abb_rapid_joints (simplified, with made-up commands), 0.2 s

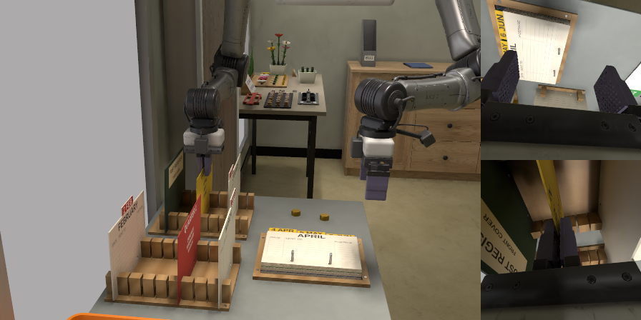R joints -26 6 8 115 9 -89 -3, 227 -311 144, 0 0 -100, 3 100 0, 4. L joints 33 16 -56 86 35 -93 -40, 472 69 216, 0 0 -100, 100 -3 0, 94. Torso joints 601. Camera 1449 -102 593, -94 -9 -32, -10 100 0
T_ROB_R: MoveAbsJ [-26.2,6.4,8.2,114.7,9.5,-89.5,-3.0], v10, fine, tool0;
T_ROB_R: g_MoveTo 4.4;
T_ROB_L: MoveAbsJ [32.7,15.8,-56.2,85.6,35.4,-92.8,-40.5], v10, fine, tool0;
T_ROB_L: g_MoveTo 94.0;
Set_torso [600.9];

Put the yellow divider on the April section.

T_ROB_R: MoveAbsJ [-26.2,6.3,8.1,114.7,9.4,-89.5,-2.9], v10, fine, tool0;
T_ROB_R: g_MoveTo 0.0;
T_ROB_L: MoveAbsJ [32.7,15.9,-56.2,85.7,35.4,-92.9,-40.5], v10, fine, tool0;
